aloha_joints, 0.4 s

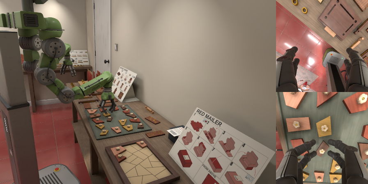R joints 9 -21 46 86 120 147 126, 420 -251 68, -1 -1 -100, 97 -25 0, 31, tips 18 -24 147, 18 24 146, -18 23 147, -18 -23 146. L joints 35 -2 83 32 61 -149 136, 459 462 206, -1 0 -100, 34 -94 0, 126, tips 18 74 147, 18 -74 147, -18 -74 147, -18 74 147. Torso joints 746. Base. Camera -355 -1323 640, 68 67 -30, 71 -70 4
[0.609, -0.030, 1.440, 0.563, 1.063, -2.601, 2.370, 1.00, 0.018, 0.074, 0.147, 0.018, -0.074, 0.147, -0.018, -0.074, 0.147, -0.018, 0.074, 0.147, 0.151, -0.359, 0.810, 1.503, 2.099, 2.560, 2.205, 0.25, 0.018, -0.024, 0.147, 0.018, 0.024, 0.146, -0.018, 0.023, 0.147, -0.018, -0.023, 0.146, 0.746, 0.000, 0.000, 0.000]

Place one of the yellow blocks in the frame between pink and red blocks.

[0.611, -0.032, 1.442, 0.563, 1.065, -2.602, 2.370, 1.00, 0.018, 0.074, 0.147, 0.018, -0.074, 0.147, -0.018, -0.074, 0.147, -0.018, 0.074, 0.147, 0.067, -0.287, 0.719, 1.500, 2.152, 2.501, 2.331, 0.25, 0.018, -0.024, 0.147, 0.018, 0.024, 0.146, -0.018, 0.023, 0.147, -0.018, -0.023, 0.146, 0.746, 0.000, 0.000, 0.000]
